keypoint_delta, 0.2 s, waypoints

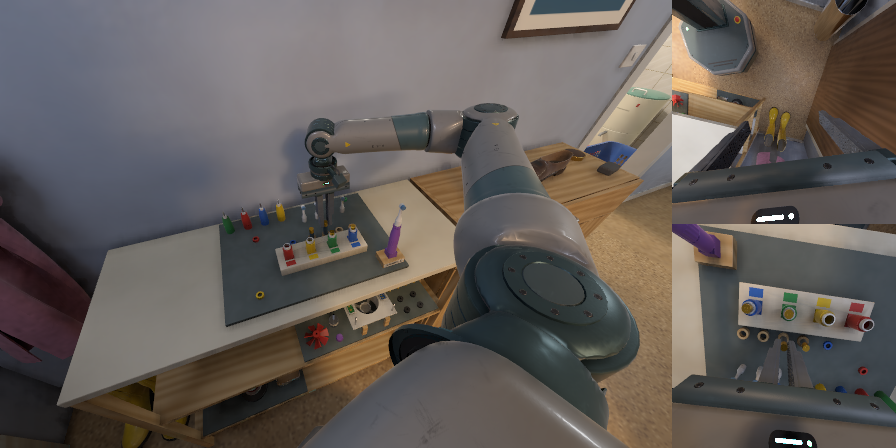R -31 520 548, 0 100 0, -94 0 -34, 13. L -634 341 -117, 0 100 0, -72 0 -70, 128. Base. Head -44 44. Camera 598, 0 70 72, 100 0 0

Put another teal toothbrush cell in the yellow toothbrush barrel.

R473435444485501495510500503 L500500500500500500500499500 B500501501
